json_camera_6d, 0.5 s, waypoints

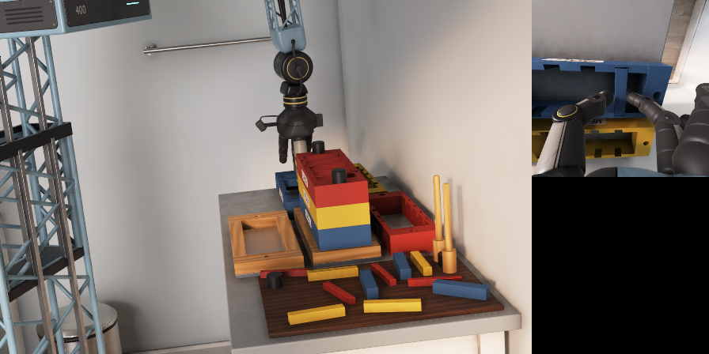R 87 -7 2062, 7 95 29, -8 -29 95, 23, tips 0 -24 176, 30 122 159, 0 22 178, -30 119 162. Base. Camera 537, -9 -97 -24
{"arm": {"position": [0.087, -0.007, 2.062], "rotation": [-0.994, 0.095, -0.056, -0.081, -0.287, 0.954], "gripper": 0.023, "thumb": [0.000, -0.024, 0.176], "index": [0.030, 0.122, 0.159], "middle": [0.000, 0.022, 0.178], "ring": [-0.030, 0.119, 0.162]}, "base": [0.000, 0.000, 0.000]}

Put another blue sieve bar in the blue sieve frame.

{"arm": {"position": [0.083, -0.036, 2.053], "rotation": [-0.994, 0.095, -0.056, -0.081, -0.287, 0.954], "gripper": 0.023, "thumb": [0.000, -0.024, 0.176], "index": [0.030, 0.125, 0.157], "middle": [0.000, 0.022, 0.178], "ring": [-0.030, 0.125, 0.156]}, "base": [0.000, 0.000, 0.000]}
